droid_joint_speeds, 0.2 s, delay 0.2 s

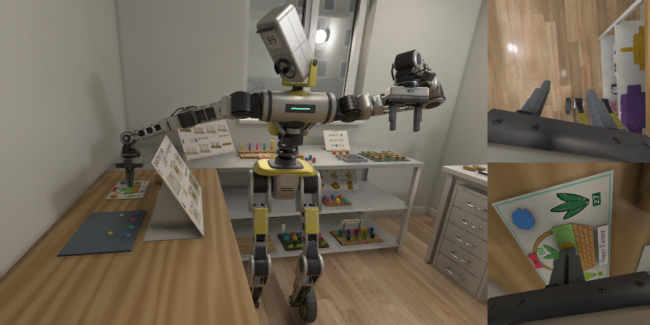R joints 113 130 -122 43 -77 70 -95, -54 -727 29, 21 2 -98, -12 99 -1, 3. L joints 133 74 -97 129 -73 95 -134, 346 270 383, 34 -6 -94, -17 -99 0, 60. Torso joints 417. Base. Camera 1126 -290 495, -95 7 -29, 7 100 4

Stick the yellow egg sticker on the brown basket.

[-0.22, 0.06, 0.16, 0.24, 0.03, 0.02, 0.13, 0.94, 0.00, 0.03, 0.00, 0.00, -0.01, 0.00, -0.03, 0.46, 0.000, 0.000, 0.000, 0.00]
